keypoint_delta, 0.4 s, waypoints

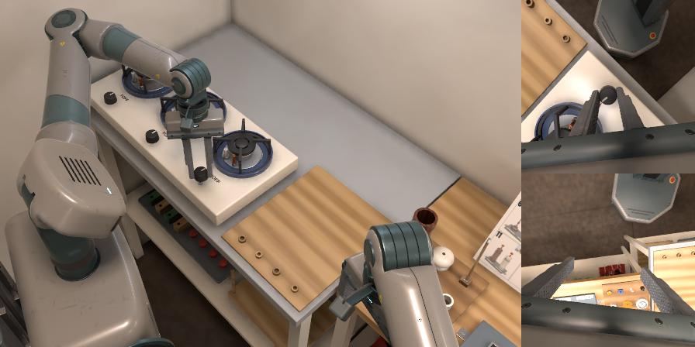R 173 860 377, 0 100 0, -44 0 90, 128. L -147 1030 873, 2 98 -18, -100 0 -9, 33. Base. Camera 1135, 0 77 64, 100 0 0

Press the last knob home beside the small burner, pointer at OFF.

R502501500499500500499500500 L494513505510499498490500502 B500500500
